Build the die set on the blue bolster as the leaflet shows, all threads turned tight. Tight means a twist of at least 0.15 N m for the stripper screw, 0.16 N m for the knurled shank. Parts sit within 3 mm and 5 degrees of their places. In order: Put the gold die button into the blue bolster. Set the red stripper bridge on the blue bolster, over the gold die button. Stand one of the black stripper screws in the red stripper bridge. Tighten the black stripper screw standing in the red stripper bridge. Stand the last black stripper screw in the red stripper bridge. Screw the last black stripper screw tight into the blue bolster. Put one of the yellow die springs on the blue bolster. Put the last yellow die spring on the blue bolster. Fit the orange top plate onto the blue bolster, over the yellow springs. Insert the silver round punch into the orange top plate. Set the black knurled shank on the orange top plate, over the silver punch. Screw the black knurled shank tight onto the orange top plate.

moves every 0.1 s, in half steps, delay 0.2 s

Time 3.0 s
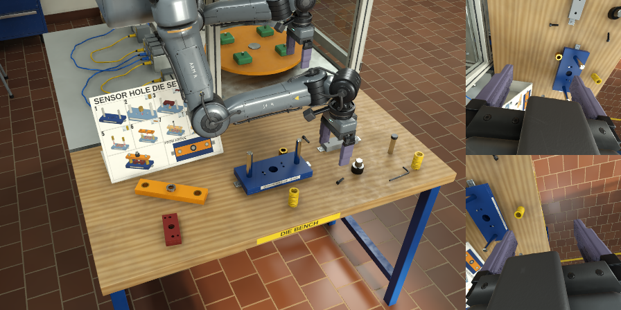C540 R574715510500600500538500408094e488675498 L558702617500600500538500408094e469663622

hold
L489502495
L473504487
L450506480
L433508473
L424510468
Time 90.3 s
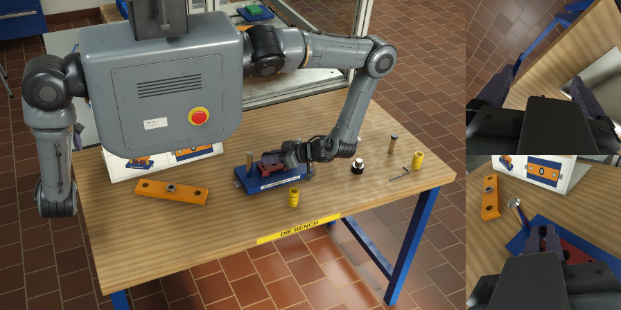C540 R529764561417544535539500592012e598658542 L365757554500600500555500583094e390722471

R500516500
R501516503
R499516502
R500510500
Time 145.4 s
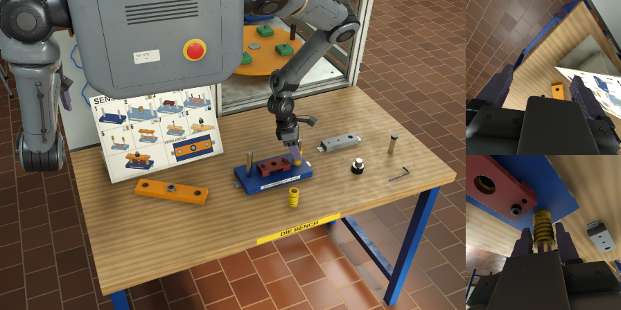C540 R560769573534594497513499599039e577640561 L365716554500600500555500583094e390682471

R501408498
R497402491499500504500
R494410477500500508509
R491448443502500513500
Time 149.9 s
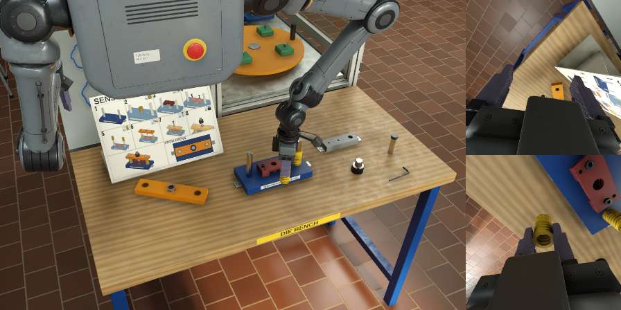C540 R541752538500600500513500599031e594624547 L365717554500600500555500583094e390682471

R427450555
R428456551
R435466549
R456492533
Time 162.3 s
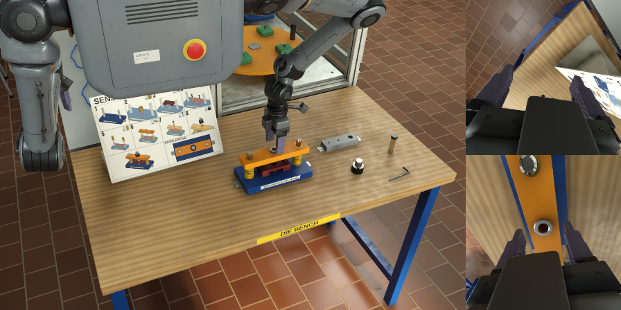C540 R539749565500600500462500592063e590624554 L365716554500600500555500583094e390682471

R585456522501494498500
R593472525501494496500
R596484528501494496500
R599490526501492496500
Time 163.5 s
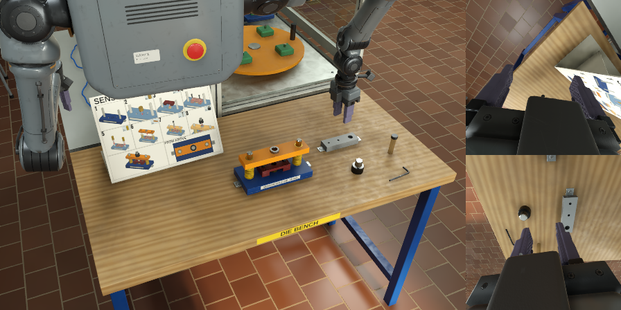C540 R600736581507600504448500586040e601602539 L365716554500600500555500583094e390682471

R598494528501492496500
R596496528502494494500
R596496528504492495500
R599494526503492497500
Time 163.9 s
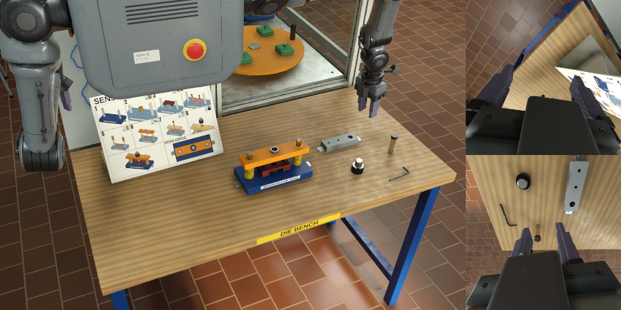C540 R622735588510599506444500583040e601604541 L365716554500600500555500583094e390682471

R595494525503494497500
R587496525503496497500
R569496519e481534528
R548496513
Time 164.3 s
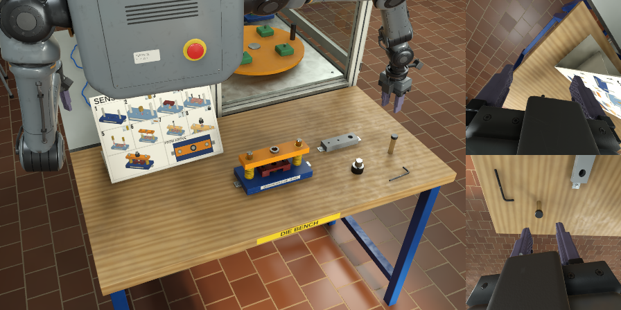C540 R643734593511599509440500580040e598612545 L365716554500600500555500583094e390682471

R524498510501500498500
R509502499
hold
hold
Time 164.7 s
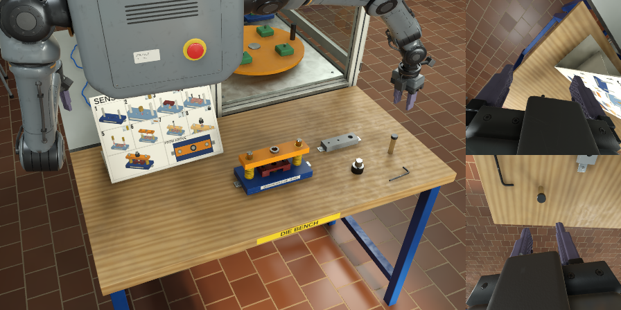C540 R649733595512599509439500579040e595616549 L365716554500600500555500583094e390682471

R500500500
R500508500e500508500 L500508500e501508498
R500522500e500522500 L500524500e501524498
R498538499e500536500 L500538500e501538498
R498548499e497548501 L500546500e503542499
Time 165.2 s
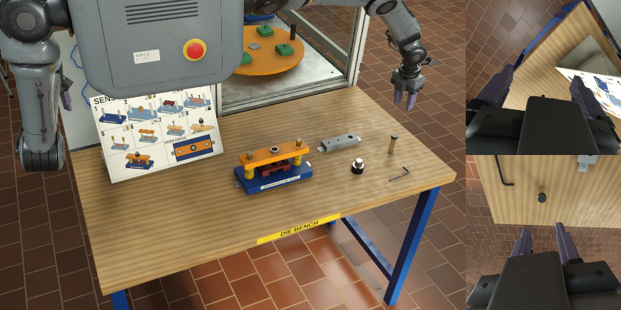C540 R649735595512599509439500580040e595618549 L365718554500600500555500583094e390684471

R500550500e497550503 L500548500e503540497
R500542500e497542501 L500544500e501540498
R499540502e500540500 L500540500e501540498
R500540500e500540500 L500538500e501540498
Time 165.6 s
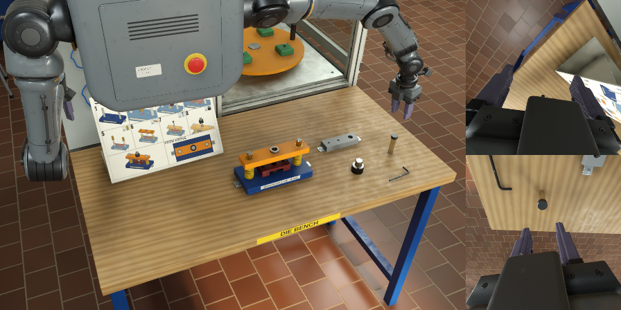C540 R649745595512599509440500580040e595629549 L365728554500600500555500583094e391693471

R500540500e500540500 L500538500e501540498
R500538500e500538500 L500538500e500540500
R500532500e503532499 L500534500e496540499
R500520500e506520495 L500520500e494534500
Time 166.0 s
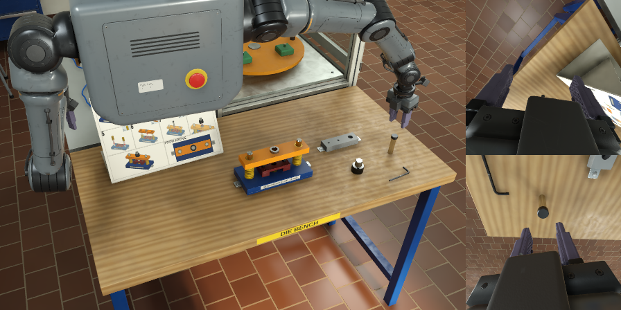C540 R649754595512599509439500580040e595638549 L365737554500600500555500583094e391702471

hold
hold
hold
hold
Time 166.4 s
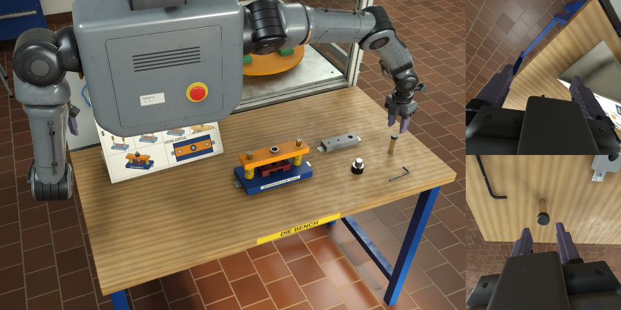C540 R649757595512599509439500580040e596640549 L365741554500600500555500583094e390707471

L500502500
R500508500 L500502500
R499528502
R497546501
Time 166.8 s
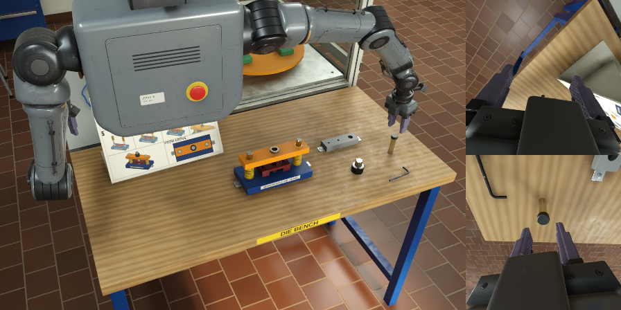C540 R649758595512599509439500580040e595641549 L365741554500600500555500583094e390707471

R497548501
R500536500
R501518498
hold
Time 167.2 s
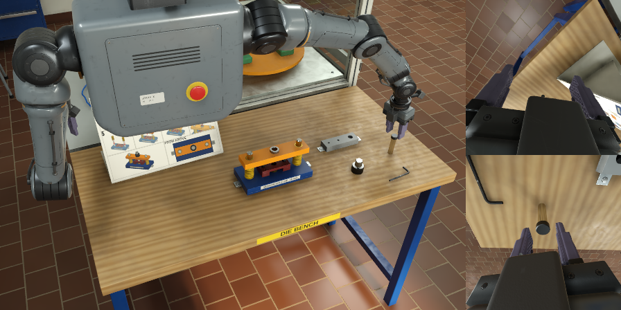C540 R649767595512599509439500580040e590651552 L365741554500600500555500583094e390707471

R502500501
R501500503500500500460
hold
hold
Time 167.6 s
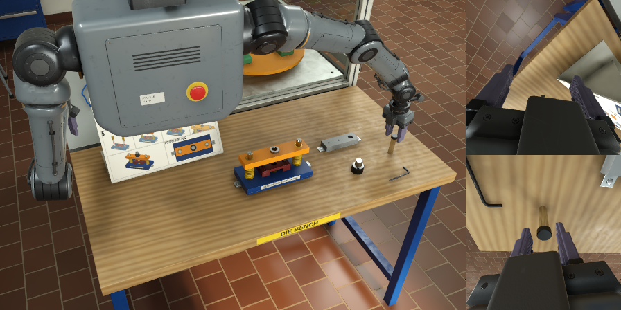C540 R649768595512599509439500580040e590652552 L365741554500600500555500583094e390707471

hold
hold
hold
hold
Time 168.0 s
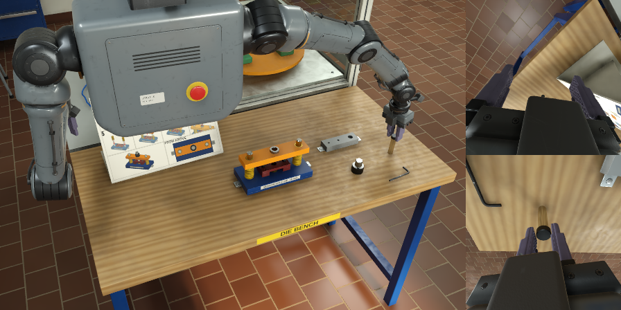C540 R649768595512599509439500580023e590652552 L365741554500600500555500583094e390707471

hold
R498478499
R492454498
R479434493
R454426488500498500500
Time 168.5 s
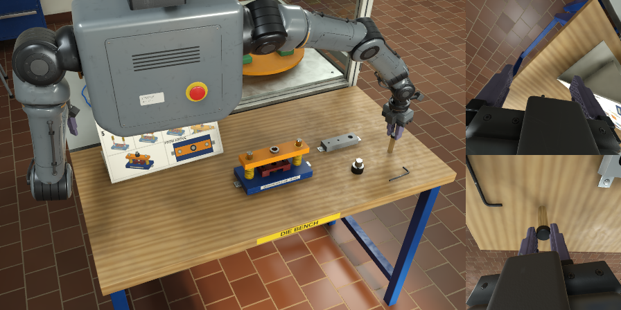C540 R648763595512599509439500580023e593645550 L365741554500600500555500583094e390707471

R431434481
R417446476499498502500
R412458475499498502500
R407464475499498502500
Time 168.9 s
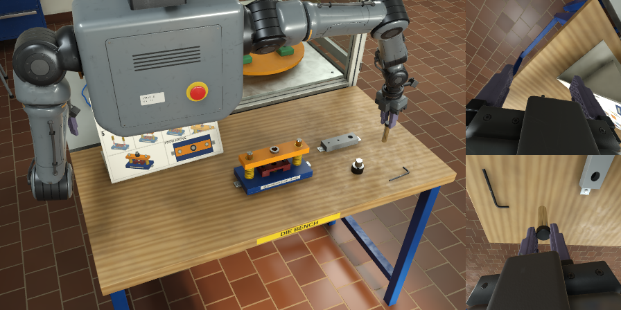C540 R635749591513599509438500579023e602625538 L365741554500600500555500583094e390707471

R403470474499498502500
R403476474499498502500
R404478472499498502500
R404476472500498500500e503484476
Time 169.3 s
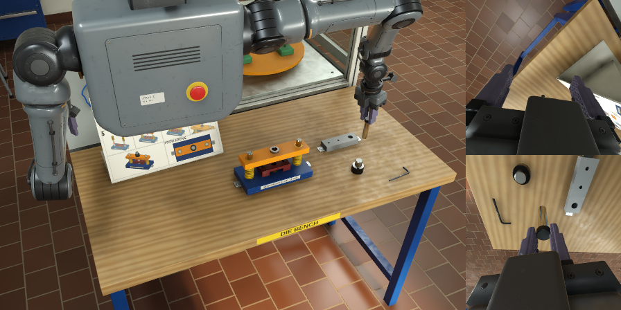C540 R614742586512599509437500578023e604616530 L365741554500600500555500583094e390707471

R405476475500496500500e503490478
R405476475
R404476472499498502500
R405476475
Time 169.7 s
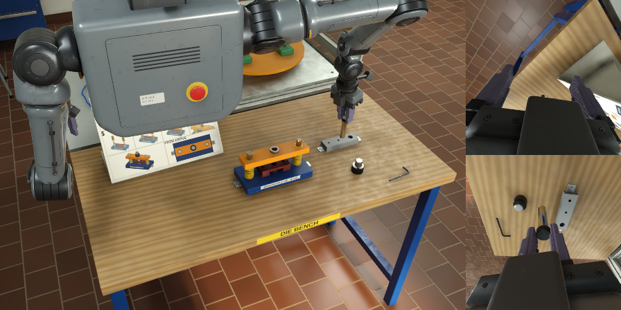C540 R592737579512599510436500576023e604613526 L365741554500600500555500583094e390707471

R405478475500498500500
R403478474
R404478472499498502500
R404478472499496502500
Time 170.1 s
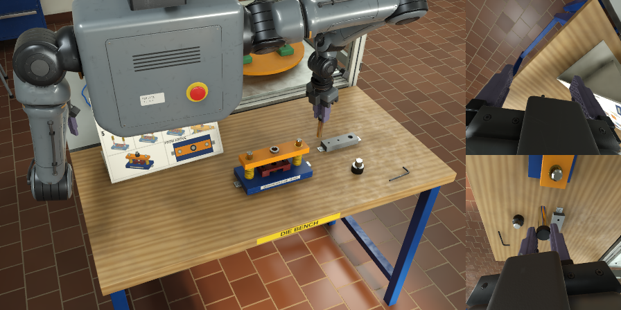C540 R571731574512599511435500576023e604614528 L365741554500600500555500583094e390707471

R403482474
R403490474498498499500
R410504474
R421520478
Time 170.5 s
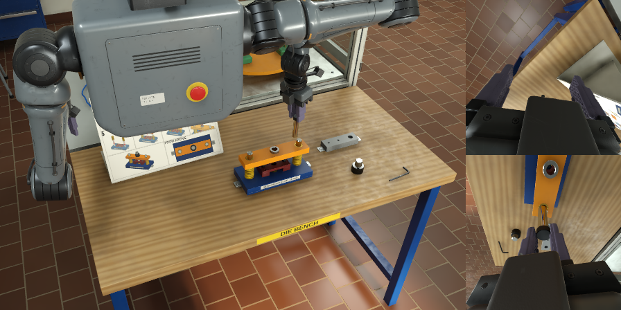C540 R549728568511599510433500574023e602622538 L365741554500600500555500583094e390707471

R452532487500500500500
R483536495
R498524499
hold
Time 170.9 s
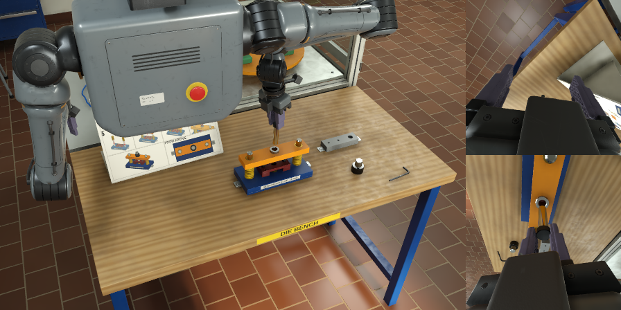C540 R538733565511599510433500574023e597633548 L365741554500600500555500583094e390707471

hold
R502498501
R502500501
R502512501
R501528503
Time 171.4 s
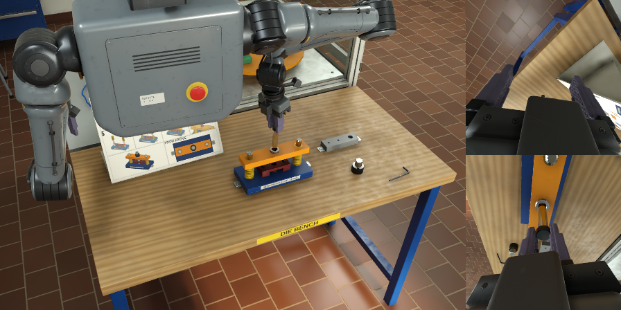C540 R538735564511599510433500574023e597634549 L365741554500600500555500583094e390707471

R499538502
R500546500e493514508
R500558500e491520510
R500566500e489528509
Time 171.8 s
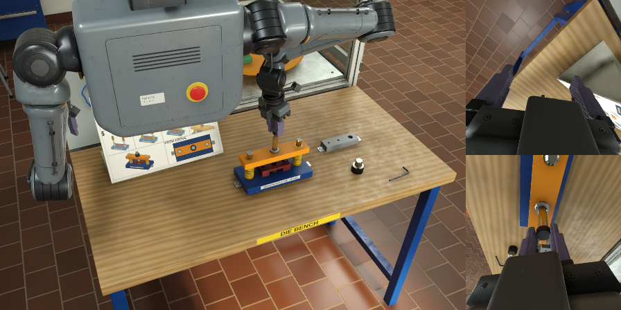C540 R538742565511599510433500574023e595637550 L365741554500600500555500583094e390707471

R500558500e491524510
R500538500
R500518500
hold
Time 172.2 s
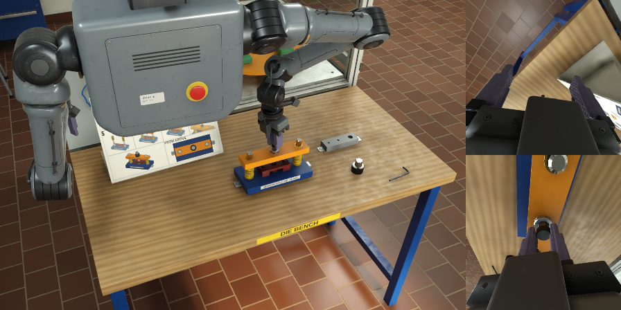C540 R538755565511599510433500574023e593643552 L365741554500600500555500583094e390707471

hold
R500502500502500501510
R500502500502500501508
hold
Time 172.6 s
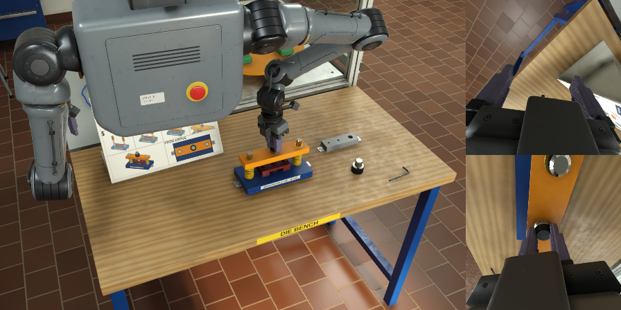C540 R538756565511599510433500574023e593643552 L365741554500600500555500583094e390707471

hold
hold
hold
hold
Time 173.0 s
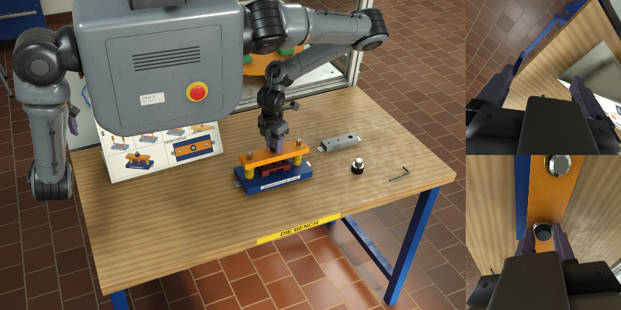C540 R538756565511599511433499574031e593643552 L365741554500600500555500583094e390707471

hold
R500478500
R504454501500498500500
R528446504497494501500
R553452504497486501510
R574474504497476501500
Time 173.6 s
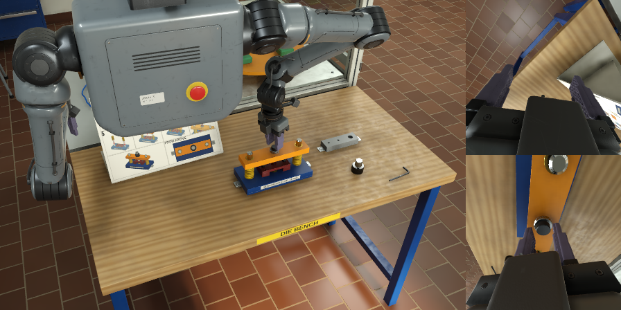C540 R539750565511599511432499573031e596637549 L365741554500600500555500583094e390707471

R584500507497470503500
R589514509494466505500
R587520508495464503500
R586522508495464503500
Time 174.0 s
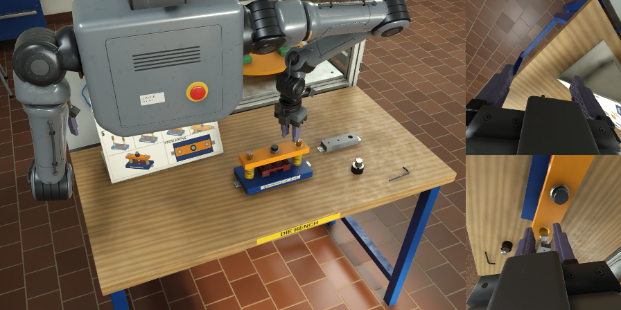C540 R556746566507599510419500559035e602623537 L365741554500600500555500583094e390707471

R586524506495466503500
R588526506495466503500
R586526506496464501500
R586526506496464501500
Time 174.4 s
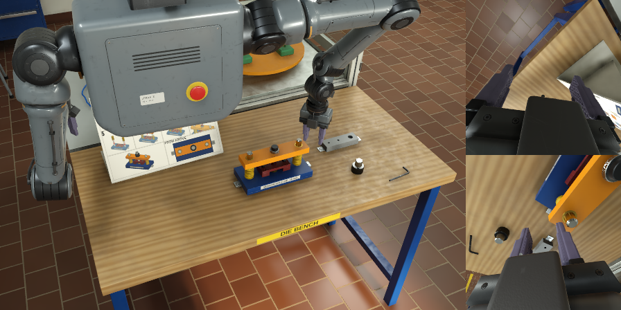C540 R575751568503600507406500535041e603618534 L365741554500600500555500583094e390707471

R584526507496466501500
R586526508496466501500
R584528507496466501500
R584532505494470498500
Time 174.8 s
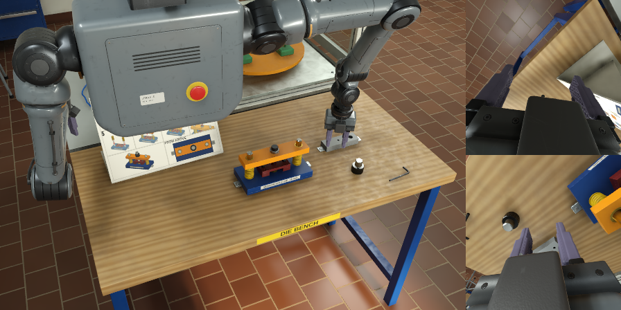C540 R594757569500600504400500509041e603620535 L365741554500600500555500583094e390707471

R578534505496476499500
R551538503498486499500
R523536501
R504522499
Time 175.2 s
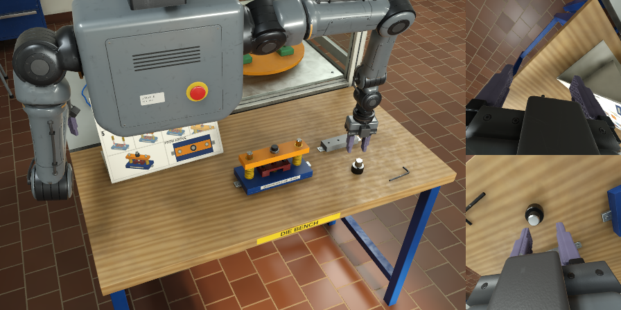C540 R612765570500600500401500488041e601628539 L365741554500600500555500583094e390707471

R502506501
hold
hold
hold
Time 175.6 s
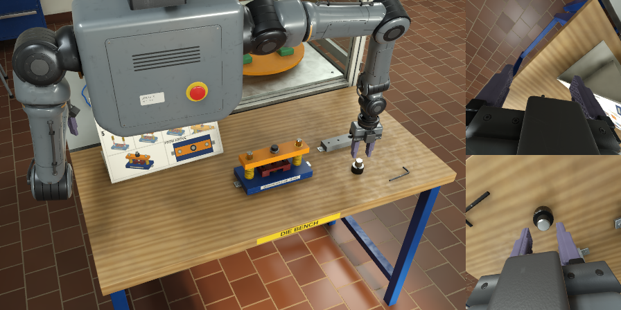C540 R614769570500600500401500487041e601630540 L365741554500600500555500583094e390707471

hold
R497522501
R497546501
R496552501
R500542500
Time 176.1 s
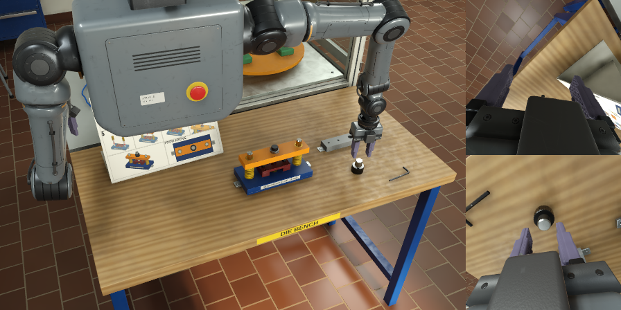C540 R613772571500600500401500487041e600635542 L365741554500600500555500583094e390707471

R502524501
R501508498
hold
R500500500500500500460
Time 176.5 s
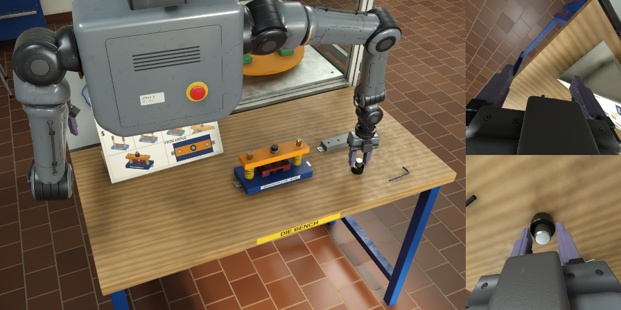C540 R613780571500600500401500487041e598640544 L365741554500600500555500583094e390707471

hold
hold
hold
hold
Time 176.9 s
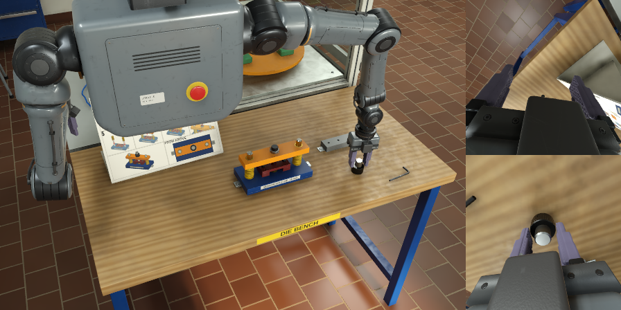C540 R613780571500600500401500487029e598640544 L365741554500600500555500583094e390707471

hold
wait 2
R498476499500498500500
R496450499500496500500
R490424499500486500500
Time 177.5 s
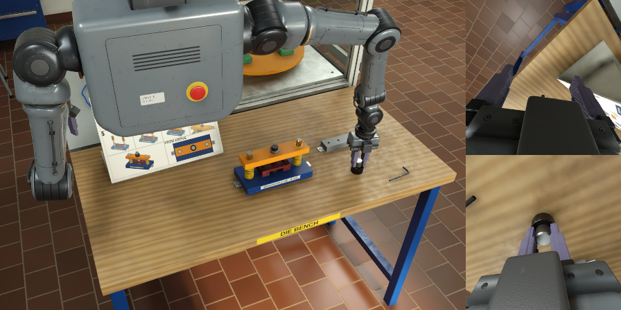C540 R613779571500600500401500487024e598638543 L365741554500600500555500583094e390707471

R471410499500476500500
R451414497500470500500
R436424497500466500500e511444464
R423436493499464502500
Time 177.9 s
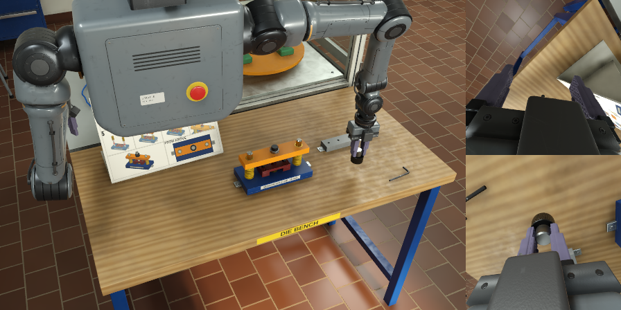C540 R608762570501600500403501474024e602622537 L365741554500600500555500583094e390707471

R414448492499464502500
R410456493500464500500
R406462494500464500500
R404468491498464499500
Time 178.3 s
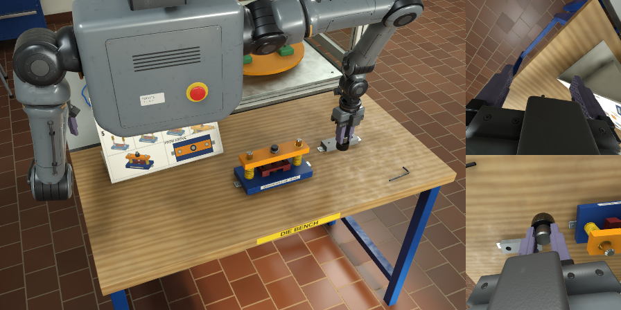C540 R591749569500600501414501449024e603614531 L365741554500600500555500583094e390707471

R404470491497464501500
R402472493499464502500
R404474493500464500500
R402476493500464500500
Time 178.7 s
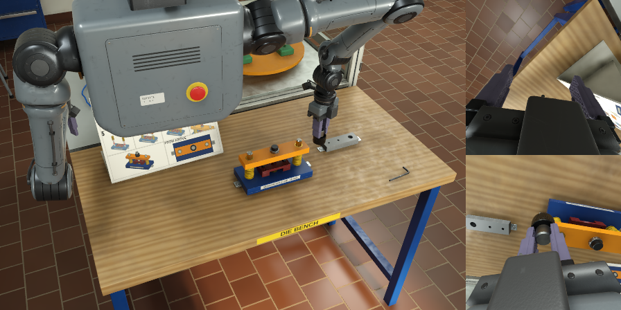C540 R569741567500600500432500427024e603615533 L365741554500600500555500583094e390707471

R402482493500466500500
R404496491500472500500
R412512494499478502500
R445528495499486502500
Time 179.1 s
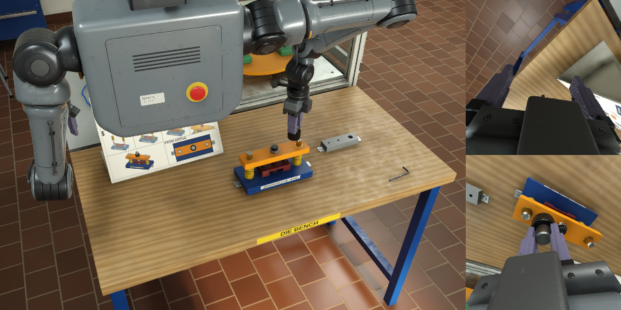C540 R548737565501600501454501411024e601625541 L365741554500600500555500583094e390707471

R482536498
R500524500
R500506500
hold
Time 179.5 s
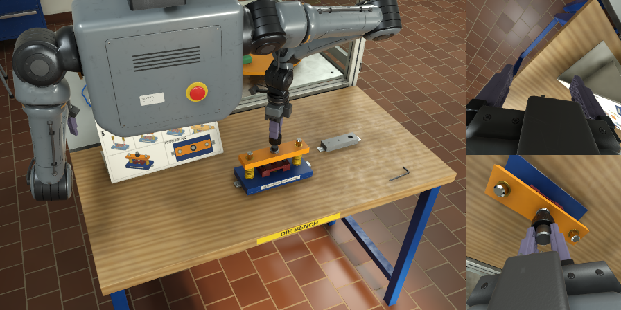C540 R538743564500600500462500408024e598634546 L365741554500600500555500583094e390707471

hold
R502514501
R501528503499500497500
R500532500
